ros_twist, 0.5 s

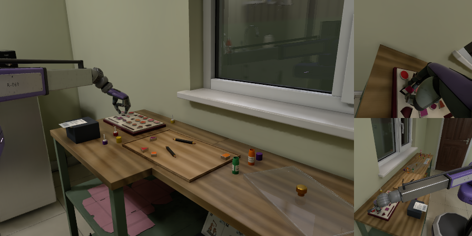R 634 616 46, 4 -1 -100, 94 -32 4, 17, tips 15 31 122, 24 64 123, 7 62 124, -8 30 75, -18 32 68. Base. Camera 307 -787 429, 40 87 -29, 90 -43 -3

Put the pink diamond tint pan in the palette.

twist: {linear: {x: 0.002, y: 0.005, z: -0.015}, angular: {x: 0.02, y: 0.00, z: 0.19}}
gripper: {position: 0.018}
thumb: {thumb_x: 0.000, thumb_y: -0.007, thumb_z: 0.002}
index: {index_x: 0.000, index_y: 0.000, index_z: 0.000}
middle: {middle_x: 0.000, middle_y: 0.007, middle_z: 0.001}
ring: {ring_x: 0.000, ring_y: 0.000, ring_z: 0.003}
little: {little_x: -0.001, little_y: -0.001, little_z: -0.001}
cmd_vel: {linear: {x: 0.000, y: 0.000}, angular: {z: 0.000}}
